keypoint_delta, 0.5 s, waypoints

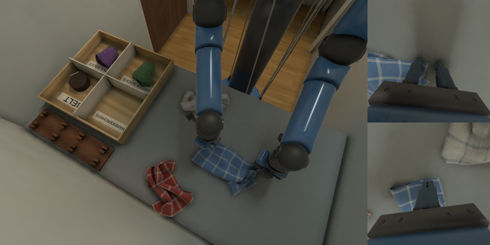R 57 701 202, 3 100 7, 58 -7 81, 2. L 261 716 98, 0 100 0, 81 0 -59, 36. Base. Camera 731, -4 93 37, 100 4 0

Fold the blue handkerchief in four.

R500500500503500504497500496 L501471499499500501499500501 B500500500
